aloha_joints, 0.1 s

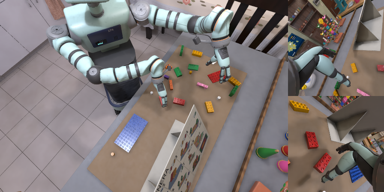R joints 100 1 -67 64 78 -112 123, 549 173 71, -2 -1 -100, 100 -10 -1, 81, tips 13 -10 103, 18 89 104, 3 89 106. L joints 76 68 -14 87 104 -124 68, 615 378 284, 0 0 -100, -100 -8 0, 81, tips 13 10 103, 18 -89 104, 3 -90 105. Torso joints 147. Base. Camera 859 -6 819, -43 11 -90, 36 93 -6
[1.326, 1.179, -0.238, 1.511, 1.808, -2.165, 1.181, 1.00, 0.013, 0.010, 0.103, 0.018, -0.089, 0.104, 0.003, -0.090, 0.105, 1.747, 0.013, -1.165, 1.123, 1.360, -1.958, 2.138, 1.00, 0.013, -0.010, 0.103, 0.018, 0.089, 0.104, 0.003, 0.089, 0.106, 0.147, 0.000, 0.000, 0.000]

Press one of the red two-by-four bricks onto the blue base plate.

[1.329, 1.178, -0.240, 1.511, 1.808, -2.166, 1.184, 1.00, 0.013, 0.010, 0.103, 0.018, -0.089, 0.104, 0.003, -0.090, 0.105, 1.756, -0.018, -1.211, 1.062, 1.331, -1.881, 2.124, 1.00, 0.013, -0.010, 0.103, 0.018, 0.089, 0.105, 0.003, 0.089, 0.106, 0.147, 0.000, 0.000, 0.000]
